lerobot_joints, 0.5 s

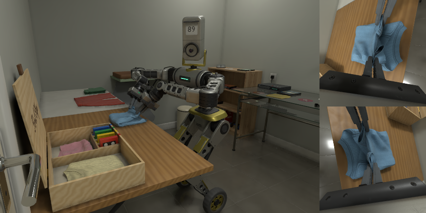R joints 89 49 -92 126 -126 59 -8, 462 -77 62, 57 38 -73, 80 -3 60, 5. L joints 83 42 -86 122 -126 61 -13, 466 37 62, 54 -42 -73, -79 4 -61, 6. Torso joints 257. Base. Camera 950 1094 423, -49 -83 -27, -86 51 1
{"right_j1.pos": 88.9, "right_j2.pos": 48.6, "right_j3.pos": -92.2, "right_j4.pos": 126.0, "right_j5.pos": -125.9, "right_j6.pos": 59.0, "right_j7.pos": -8.2, "right_grip.pos": 4, "left_j1.pos": 83.3, "left_j2.pos": 41.7, "left_j3.pos": -86.2, "left_j4.pos": 122.1, "left_j5.pos": -126.3, "left_j6.pos": 61.1, "left_j7.pos": -12.9, "left_grip.pos": 5, "t1.pos": 257.0, "forward.pos": 0.0, "left.pos": 0.0, "turn_left.pos": 0.0}

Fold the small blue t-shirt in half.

{"right_j1.pos": 85.9, "right_j2.pos": 49.7, "right_j3.pos": -95.4, "right_j4.pos": 131.2, "right_j5.pos": -141.8, "right_j6.pos": 59.2, "right_j7.pos": -1.2, "right_grip.pos": 4, "left_j1.pos": 78.9, "left_j2.pos": 43.0, "left_j3.pos": -88.1, "left_j4.pos": 127.1, "left_j5.pos": -141.3, "left_j6.pos": 60.8, "left_j7.pos": -7.5, "left_grip.pos": 4, "t1.pos": 254.1, "forward.pos": 0.2, "left.pos": 0.0, "turn_left.pos": 0.0}
